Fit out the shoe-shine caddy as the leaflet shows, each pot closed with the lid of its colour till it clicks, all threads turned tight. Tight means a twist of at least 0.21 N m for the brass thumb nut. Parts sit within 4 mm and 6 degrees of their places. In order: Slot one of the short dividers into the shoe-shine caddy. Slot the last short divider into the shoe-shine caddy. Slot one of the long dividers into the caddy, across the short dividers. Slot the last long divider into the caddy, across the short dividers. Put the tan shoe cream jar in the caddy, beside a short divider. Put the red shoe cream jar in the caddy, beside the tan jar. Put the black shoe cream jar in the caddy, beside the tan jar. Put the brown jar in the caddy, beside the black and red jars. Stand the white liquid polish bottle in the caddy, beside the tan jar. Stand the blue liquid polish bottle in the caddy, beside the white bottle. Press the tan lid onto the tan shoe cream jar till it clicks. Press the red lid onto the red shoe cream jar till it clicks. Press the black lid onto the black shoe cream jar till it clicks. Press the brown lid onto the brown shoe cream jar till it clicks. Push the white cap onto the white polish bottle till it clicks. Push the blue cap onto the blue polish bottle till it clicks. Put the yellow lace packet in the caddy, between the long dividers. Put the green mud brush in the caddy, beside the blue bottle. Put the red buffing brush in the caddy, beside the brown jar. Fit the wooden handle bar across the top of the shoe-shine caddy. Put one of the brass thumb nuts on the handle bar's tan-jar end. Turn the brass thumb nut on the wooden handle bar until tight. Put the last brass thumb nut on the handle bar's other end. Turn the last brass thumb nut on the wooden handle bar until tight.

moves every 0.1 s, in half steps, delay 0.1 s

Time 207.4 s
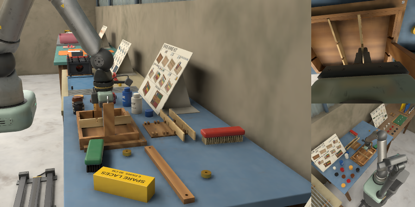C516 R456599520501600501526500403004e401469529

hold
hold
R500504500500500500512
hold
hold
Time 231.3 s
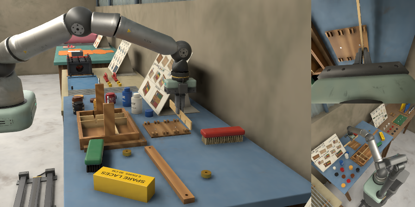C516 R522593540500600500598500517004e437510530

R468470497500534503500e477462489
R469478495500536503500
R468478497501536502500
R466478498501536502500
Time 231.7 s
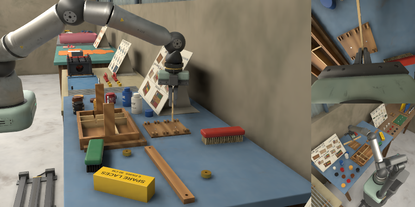C516 R515586540498600500600502490004e432500528

R466478495500536503500
R468478497501536504500
R468478497502536503500
R469478495501536502500
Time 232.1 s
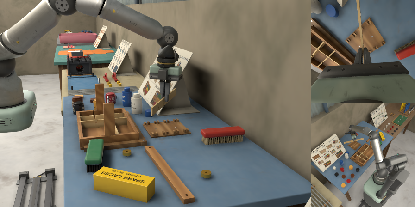C516 R508581539497600501593504463004e426492528

R469478498501536502500
R467478499501536502500
R468478497501536502500
R469476495502534503500
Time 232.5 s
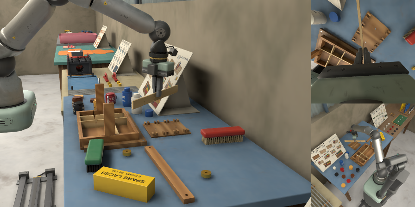C516 R501577538497600503579505439004e420485529

R468476497502534503500
R468478497501536502500
R469478498501536502500
R469478498501536502500
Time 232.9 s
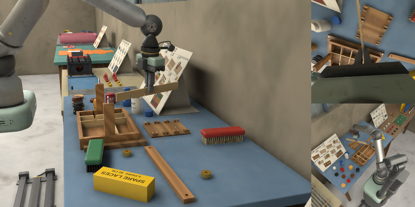C516 R494572538497600506559507420004e414478530

R468478497501536502500
R468478497501536502500
R470478497503536500500
R470478497503534500500
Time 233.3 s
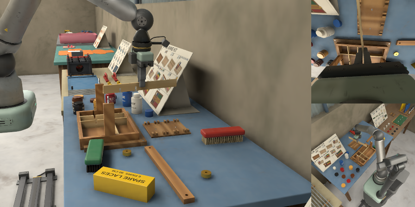C516 R487567537498600507534508406004e407471532

R468478497502534503500
R468478497502536503500
R469478495503536500500
R469478495502536499500
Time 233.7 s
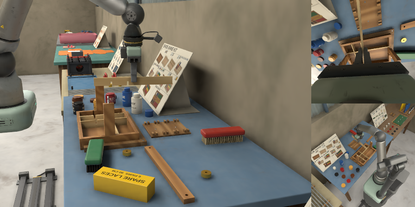C516 R480562536499600510507510401004e399466535

R469478498503536500500
R469478498503536500500
R469478495501534502500
R470478497501534502500
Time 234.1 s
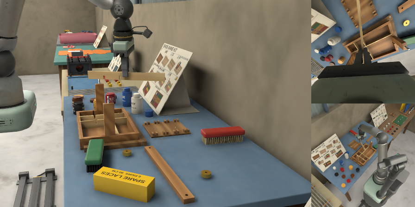C516 R473557535502599511480512403004e391461538

R470478497502536499500
R469476498502536499500
R469476495502536499500
R469478495502536499500
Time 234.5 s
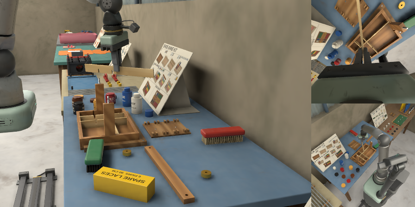C516 R466552535506599511454513412004e382457542

R469478495502536499500
R470478497502536499500
R469478495503534500500
R469478495502534499500
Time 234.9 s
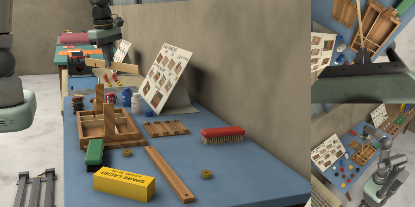C516 R459547534510599510432515429004e373455546

R469478495502536499500
R469478495502536499500
R469480495502536499500
R469490495500536500500
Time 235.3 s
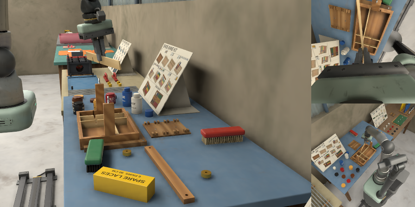C516 R452542533514599508415516450004e364453550

R471506494500534500500
R476546495502528499500
R483582497500520497500
R492602499500510500500
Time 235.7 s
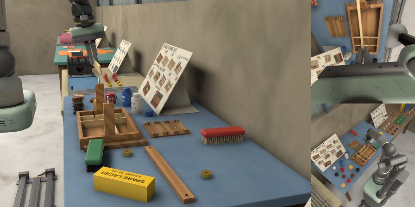C516 R447548532517598505406517472004e358452553

R497604500
R500606500
R498604501499500498500
R498600501e566518461
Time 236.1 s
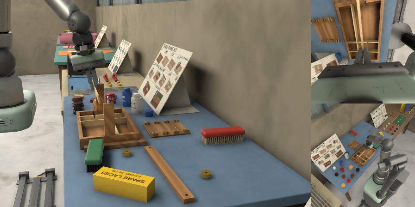C516 R446572532516599505405517475004e369454547

R500592500e566522458
R499570498
R500544500
R500524500
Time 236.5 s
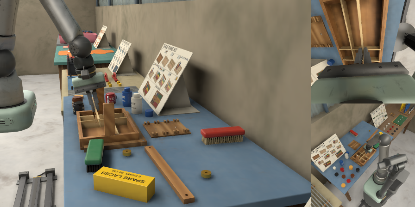C516 R446590531517598505405517475004e383458540

R500514500
hold
hold
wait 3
R500508500
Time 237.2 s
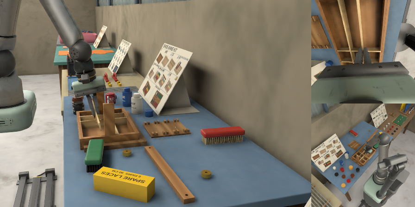C516 R446592531517598504405518474004e386459538

R500514500
R500512500
R500506500
R500506500
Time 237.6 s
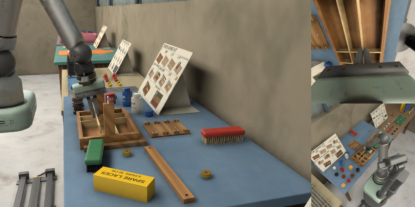C516 R446595531517598505405517474004e388460537

R499508498
R499508498
R500506500
R499504498
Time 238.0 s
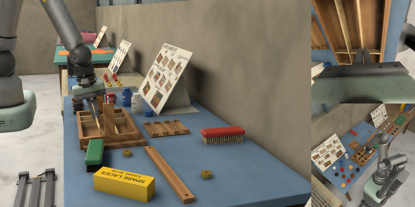C516 R446596531517598505405517474004e389461537

R496504495
R498504497498502504500
R500504500497502512500
R501506502494500519500
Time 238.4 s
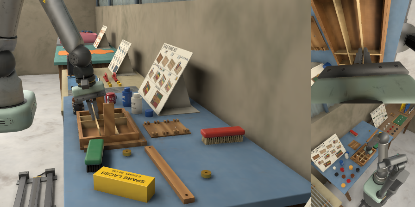C516 R445597531516599504405517475004e390461536

R501506502494500519500
R501504502495500514500
R501502502498500507500
R501500502499500506500
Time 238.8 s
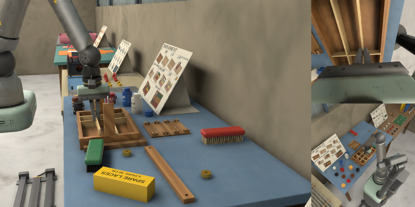C516 R446598531503600500403503475004e396463541

hold
hold
hold
R500514500
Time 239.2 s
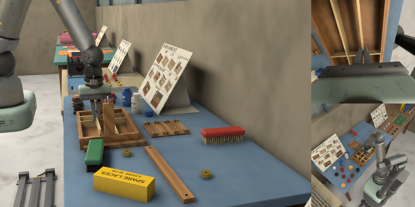C516 R446598531501600500403501475004e397464541

R500524500
R500524500
R500518500
R500512500
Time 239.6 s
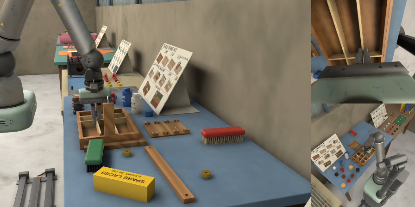C516 R446602531501600500403501475004e400466540

R500506500
R500502500
hold
hold
R500502500500500500512
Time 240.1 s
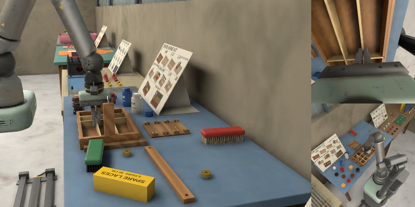C516 R446604531501600500403501475004e401466540

hold
hold
hold
R500484500
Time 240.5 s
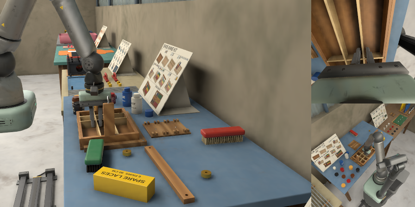C516 R446604531501600500403501475016e401467540

R500458500
R500430500
R500408500
R499398508
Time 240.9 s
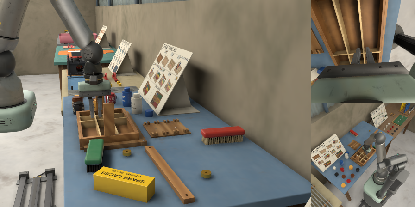C516 R446592531501600500403501475016e394462542

R498398524501500502500
R494410546504500502540
R490432574507500502540
R489456593510500503537
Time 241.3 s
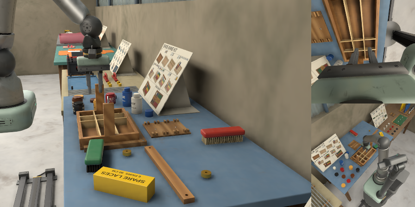C516 R445571539500600502403501475043e377455548

R487476604510500503500
R485488608510500503500
R486492610510500503500
R486492610511500504500
